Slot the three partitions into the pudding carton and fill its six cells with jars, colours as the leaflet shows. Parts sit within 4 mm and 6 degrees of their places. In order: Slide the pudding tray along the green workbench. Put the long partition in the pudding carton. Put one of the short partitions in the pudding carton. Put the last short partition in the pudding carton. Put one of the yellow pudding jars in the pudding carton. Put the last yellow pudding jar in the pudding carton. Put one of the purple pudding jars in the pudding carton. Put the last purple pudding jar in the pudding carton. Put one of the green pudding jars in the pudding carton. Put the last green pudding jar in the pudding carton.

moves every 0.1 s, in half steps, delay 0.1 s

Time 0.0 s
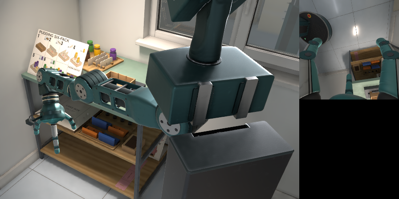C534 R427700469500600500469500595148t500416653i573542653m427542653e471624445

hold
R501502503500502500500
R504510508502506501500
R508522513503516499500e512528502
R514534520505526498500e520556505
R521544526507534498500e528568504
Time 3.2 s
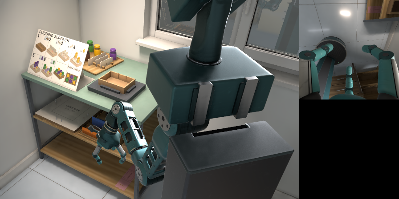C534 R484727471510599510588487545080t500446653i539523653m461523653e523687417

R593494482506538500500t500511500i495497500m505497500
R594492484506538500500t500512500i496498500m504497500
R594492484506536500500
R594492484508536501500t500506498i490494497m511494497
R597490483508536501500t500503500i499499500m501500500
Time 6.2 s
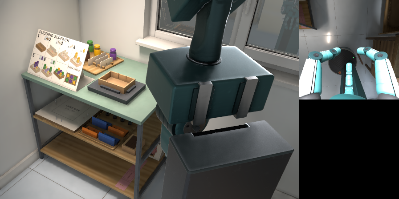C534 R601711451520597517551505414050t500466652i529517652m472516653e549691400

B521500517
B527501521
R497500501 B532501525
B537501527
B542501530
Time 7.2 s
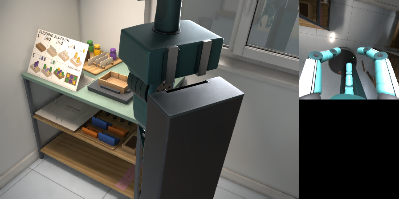C534 R566711499515597521568505427050t500466652i529517652m472516653e527691436

B564503548
B567503549
R497500500 B569503551
B570504553
B572504554
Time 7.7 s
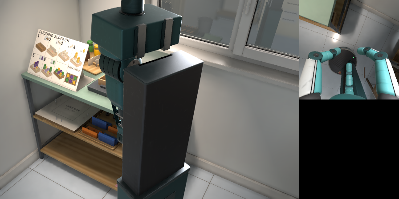C534 R526711535511597523581505441050t500466652i529517652m472516653e502691465

B573504553
B573504553
B573504554
B573504554
B572504553
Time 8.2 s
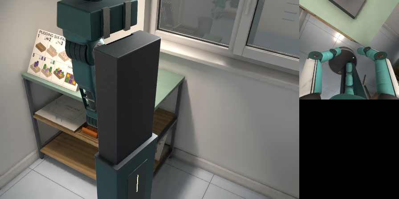C534 R476711565506597525591505460050t500466652i529517652m472516653e467691491

B571504552
B570504551
B568503549
B565503547
B562503547
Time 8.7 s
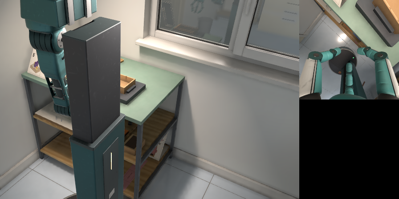C534 R423711583501597526598505479050t500466652i529517652m472516653e428691509

B559503545
B556503541
B552502538
B547502534
B543502532
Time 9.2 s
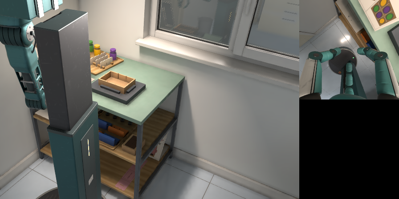C534 R378711590497597526600505495050t500466652i529517652m472516653e395691518

B539502528
B534501524
B529501519
B524501516
R504498501 B519501512
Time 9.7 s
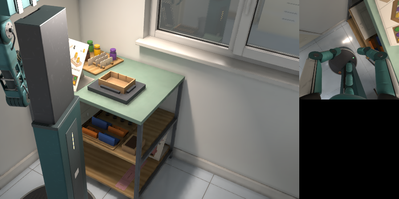C534 R350711590494597525600505505050t500466652i529517652m472516653e372691520

B513501508
B507501505
hold
hold
hold
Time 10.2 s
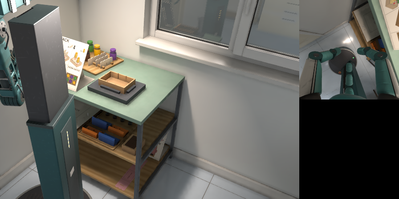C534 R343711590494597525600505507050t500466652i529517652m472516653e366691521

hold
hold
hold
hold
hold
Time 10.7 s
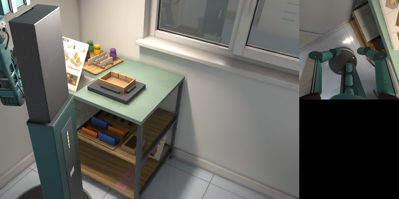C534 R343711590493597525600505508050t500466652i529517652m472516653e366691521

B500500499
B501500496
B503500490
B506500483
B508500477
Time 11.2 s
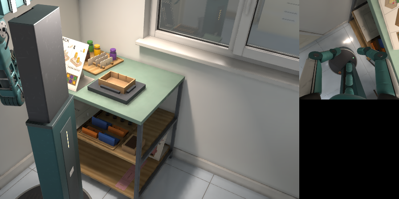C534 R344711590494597525600505506050t500466652i529517652m472516653e365691521

B510500471
B512500465
B514499459
R500500502 B515499453
B517499448
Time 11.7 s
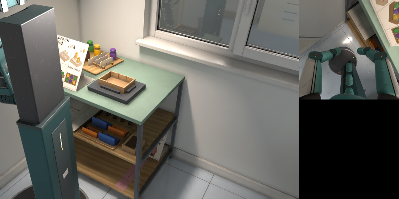C534 R348711596497597526600505494050t500466652i529517652m472516653e362691524

B519499443
R500500500 B521499437
B523498433
R500500500 B524498428
B525498425
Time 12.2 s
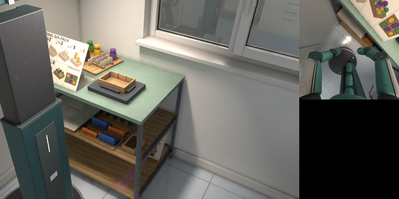C534 R359711604502597526596505473050t500466652i529517652m472516653e356690531

B526497423
B528497420
B529497418
B529497417
B529497415
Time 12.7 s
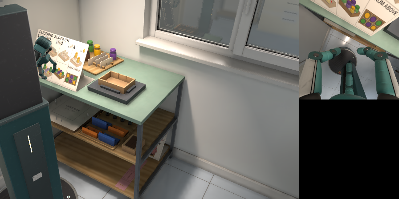C534 R375711612510597524585505447050t500466652i529517652m472516653e352690542

B530497415
R503500500 B531496414
B531496414
B530496417
B530497418
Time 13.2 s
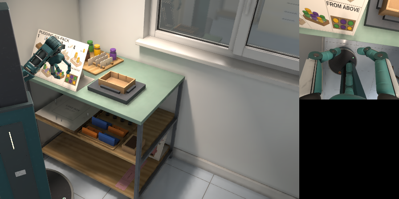C534 R395711614517597520563505422050t500466652i529517652m472516653e350690555

B530497419
B530497419
R500500500 B529497420
B528497423
B528497425
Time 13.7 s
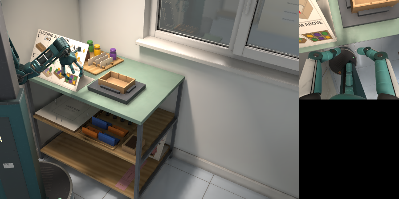C534 R414711610522597513535505407050t500466652i529517652m472516653e353690569

B527497428
B525497431
B524497435
B523497439
B521498443
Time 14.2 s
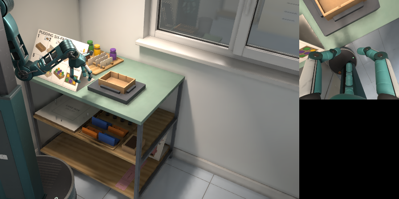C534 R428711603525597507508505400050t500466652i529517652m472516653e359690579

B519498447
B518498450
R500500500 B516498455
B514498461
B513498466
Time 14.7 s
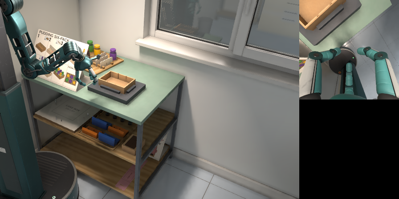C534 R437711595526597502489505401050t500466652i529517652m472516653e365690586

B511498471
B508498477
B506498481
B505498486
R498500501 B503498492
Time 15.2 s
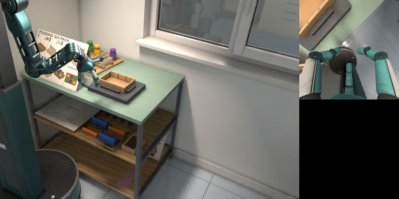C534 R441711590526597499479505402050t500466652i529517652m472516653e368690589

hold
hold
hold
R501500513501498502500 B500500500
R502498530502494504500
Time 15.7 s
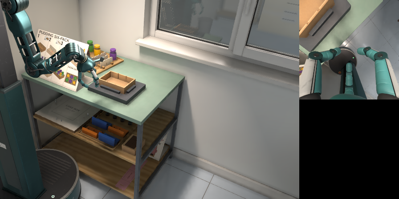C534 R441711591526597499479505402050t500466652i529517652m472516653e369691589

R504498550502490506500
R508498569504486509500
R508496584507484510500
R508496595507482512500
R507496602509480511500
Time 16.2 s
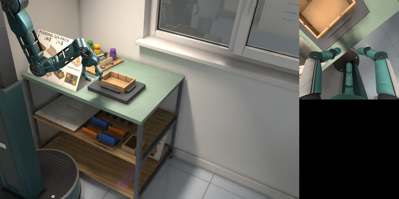C534 R443710609518598505490507401050t500466652i529517652m472516653e374690591

R507494603509480511500
R505494602510480509500
R502494601510478509500
R500494600511478510500
R500492600513480510500
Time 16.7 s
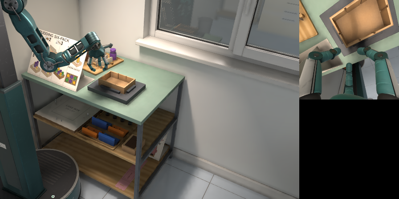C534 R444709637506599515509515401050t500466652i529517652m472516653e384686599

R496492602513480510500
R491492602513478510500
R489492601514478507500
R486492600514478507500
R482496599514478507500
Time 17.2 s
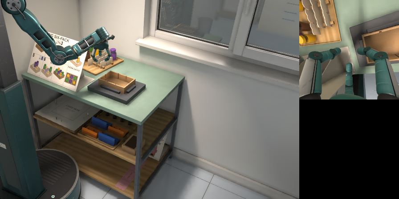C534 R442707666493596526527527407050t500466652i529517652m472516653e393681609

R480500596516480506500
R476510586515484504500
R474520572512486503500
R479528553510490502500
R485532535507494501500
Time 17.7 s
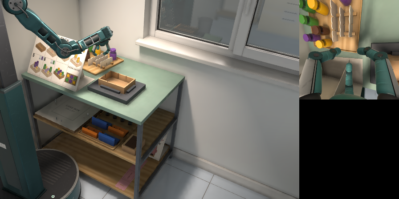C534 R435709689483592535540539417050t500466652i529517652m472516653e397675620

R490528517
R496518506502498499500
R499510503
hold
hold
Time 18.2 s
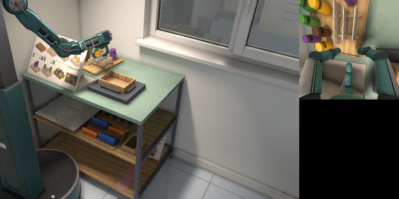C534 R433715693482591536542541419050t500466652i529517652m472516653e396675622

hold
R499504498
R499518498e500518500
R500534500e500534500
R500540500e501542502
R500534500e501538502
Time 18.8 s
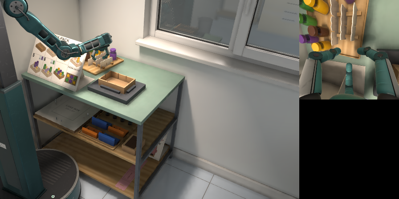C534 R433720693482591536542541419050t500466652i529517652m472516653e396679621

R500520500e500524500
hold
hold
hold
hold
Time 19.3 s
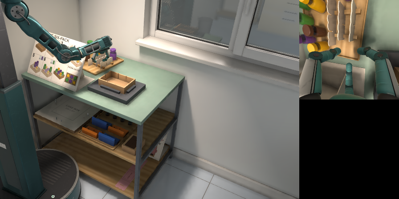C534 R433723693482591536542541419050t500466652i529517652m472516653e396684621

R502516499500498500500t500497500i503502500m497502500
R502532499500496500500t500493500i506504500m493504500
R502544499500494500500t500494500
R502552499500490500500m496502500
R500554500
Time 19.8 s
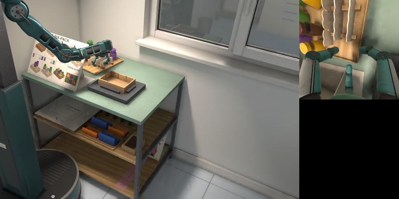C534 R434731693480591536545541420062t500460652i534520653m466520653e397683622

R500550500500496500500
R500538500
R500526500
R499520498
R500516500
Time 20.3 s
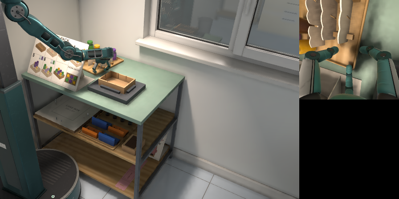C534 R433742693479591535547541422064t500460652i535520653m465520653e400680624

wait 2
Rm497502501
hold
Rm496502501
hold
Rm496503501
R497508499m495503501
R497510499
R497510497500496500500
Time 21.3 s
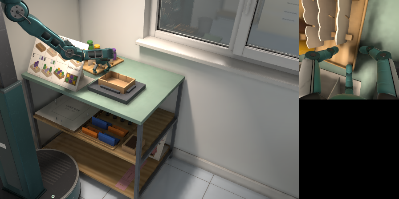C534 R434743693479591535547541422062t500460652i535520653m467519652e401679624

R497510497500492500500m494504501
R497512497500488500500m493504501
R498512496500484500500
R498512494500484500500m491505502
R498510494501486497500
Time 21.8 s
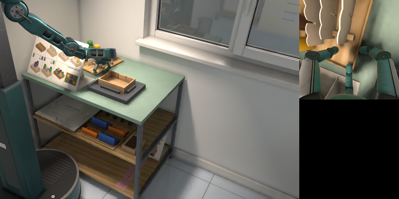C534 R433744693475591533553541426061t500460652i535520653m469518651e406674628

R497510488501490497500m489506502
R498512481499492498500m488507502
R497512473500494500500i497498500m487508502
R494512466m485509502
R491512463m484509502
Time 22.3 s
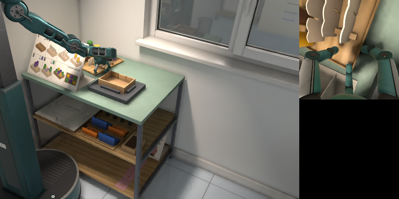C534 R433744691474591531558541429062t500460652i538522653m471517651e408672628

R488512462i495497499m482510502
R486514462m481511502
R487514464i494496499m480512502
R488514468i493496499m479512502
R490512472i492496499m477513502
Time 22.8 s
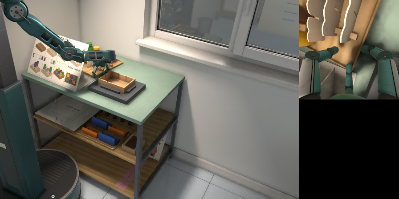C534 R432744684474591531558541429062t500460652i538522653m471517651e402680621

R491514478i492495499m476514502
R490514482i491495499m475514502
Rm474515502
Ri490494498m473516501
R493514494m471516501
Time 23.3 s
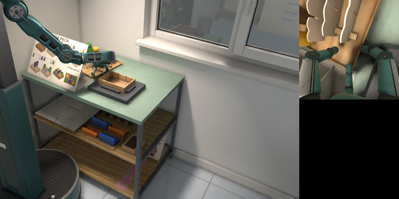C534 R431744681474591531557541429062t500460652i538522653m471517651e400683619

R496514500500496500500i489494498m470517501
R495514504500504500500i489493498m470517501
R496514506502510499500m470517500
R492514501i490494498m472516500
hold
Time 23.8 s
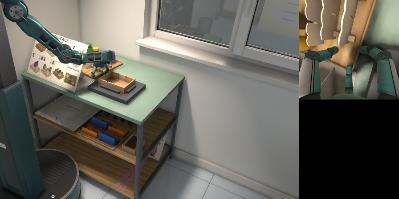C534 R432743682477592532553540425064t500460652i534520652m464521652e399683619

R488516497503498501500m475514501
hold
Rm476514501
R488516497500496500500i493496499
Rm477513502
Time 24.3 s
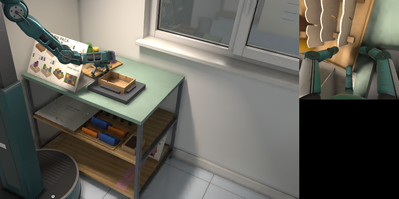C534 R433743683477591533552541425064t500460652i533519652m463521652e399683619

hold
R486516497i494496499
R484514498m478513502
R482514499
R480512500i494497498m479512501
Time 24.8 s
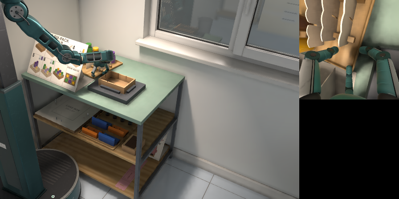C534 R433743683477592533552540425065t500460652i534520653m462522653e399683619

R477512501m480511501
R476514504m481511501
R478512505m482510501
R480512504i494497499m483510501
R480512504m484509501
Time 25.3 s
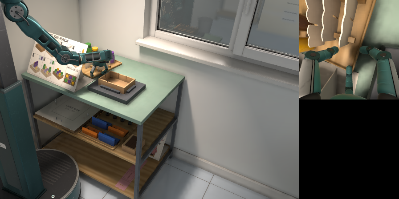C534 R430743683477592532552540424067t500460652i535520652m461522654e397685619

Rm485509501
R485512504m486508501
Rm487508501
Rm488507501
R486512504
Rm489506500
Rm490506500
Rm491505500
R499500503500500500500m492505501
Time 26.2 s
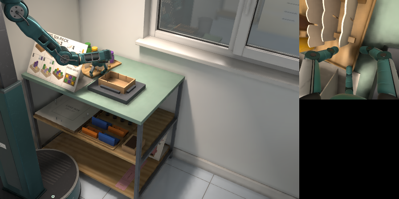C534 R430743684477592532552540424067t500460652i535520652m461522653e396685618

R494492502501498502500m493504501
R488482503503494501500t500502500i498499500m498501500
R490460502t500508500i499500500m509495499
R502440504t500512500i501500500
R524426509497492499500t500512500m511494499
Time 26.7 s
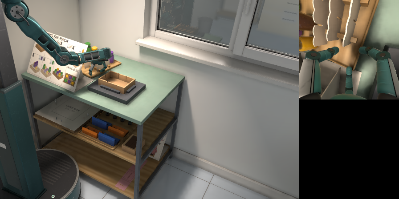C534 R429738684477592533553540425065t500463652i533519652m459523654e395686618

R543420519495488498500t500512500m511494499
R545422539491484495500t500505500m511493499
R533430557489482490500t500505500m511494500
R511444571487480484500t500501500i499500500
R486462578486482482500t500507498i490494498m506497497
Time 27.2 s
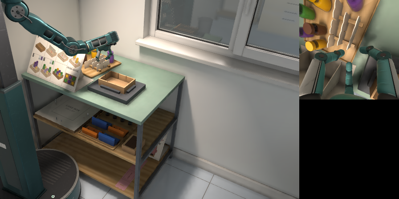C534 R438718692478594524563533430043t500478652i534520652m476514652e407673629

R459482581486484478500t500502500i498499500m502499500
R440498578487484475500i496497500m503498500
R436512569488488477500i494496501
R441522556491490480500i490494500
R455532537496494485500i490494500
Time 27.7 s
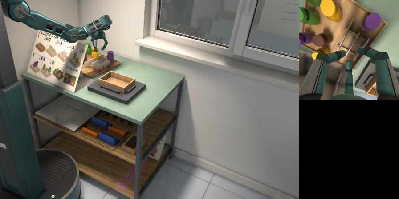C534 R427714712495599509578510438031t500481652i528516652m482510652e401663647

R471536519498496490500t500506498i493496497m508496497
R486530508t500514493i485492491m518490490
R494520502499500498500t500498501i498499501m498501501
R498512501t500493503
hold
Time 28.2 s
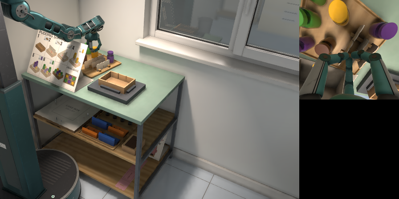C534 R420722718503600506580501441005t500489649i512507648m493504647e394665650

hold
hold
hold
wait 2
R504510498
R506524498
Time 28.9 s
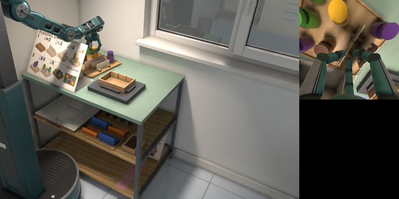C534 R420723718503600506580501441023t500480653i517510653m483510652e394665650

R506536498501502497500
R504544500
R502546499
R502540499500502500500t500503500i497498500m502499500
R500530500t500506500i495497500m504498500
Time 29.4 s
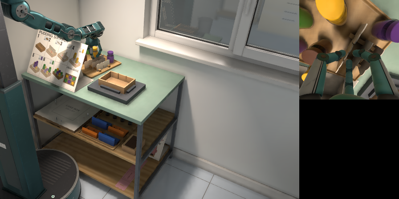C534 R421733718504600506580500440023t500480653i517510653m483510652e395664651

R500518500
R500508500t500506500i495497500m504498500
Rt500506500i495497500m504498500
Rt500506500i495497500m504498500
Rt500501499i499499499m505497500
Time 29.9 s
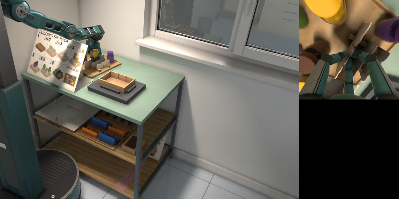C534 R421737717504600506579500439009t500489653i511506653m488507653e396661652

Rt500500499m505497500
Rm506497499
Rt500502499i498499499m502499499
Rt500509496i491495496m508495495
R501498502t500514493i485491491m514492490
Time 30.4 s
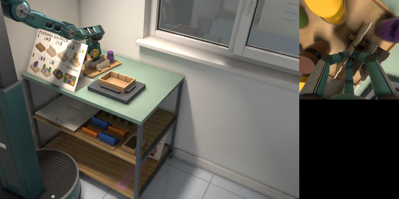C534 R421737717504600506579500439005t500488653i510506652m492505653e396662652

R501486502t500517490i482490488m518489486
R500470500i485491490m517490488
R499450498t500516491m516490489
R501430497
R508412494498506501500i484491489m517490488
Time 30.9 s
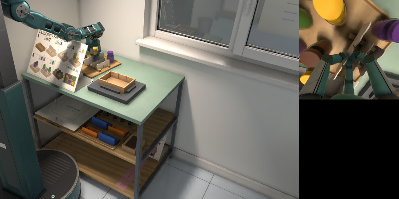C534 R421731718504600506579500439000t500490652i506504651m494504651e395664650

R517408488496512502500
R528420484493520505500
R538436477492526506500
R541456465493530503500
R544472451494534501500
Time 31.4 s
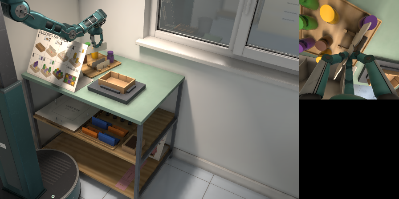C534 R427709714502600502570500429000t500490652i506504651m494504651e398663649

R544486440496536500500
R544490435497536499500
R542496430497536497500
R541498428498536496500
R541502428498536496500
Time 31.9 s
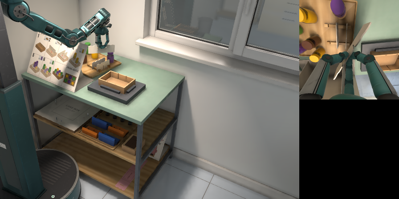C534 R439704697502600497542496409000t500490652i506504651m494504651e401670640

R542504425498536496500
R541504424500536496500
R541504424500536496500
R539504424500534496500
R541506424500534496500
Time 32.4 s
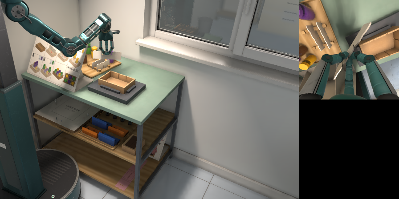C534 R451705676505600497509496400000t500490652i506504651m494504651e402678627

R541506424500536496500
R541506424500536496500
R539508424502536495500
R536510428502534495500
R533514436500530496500
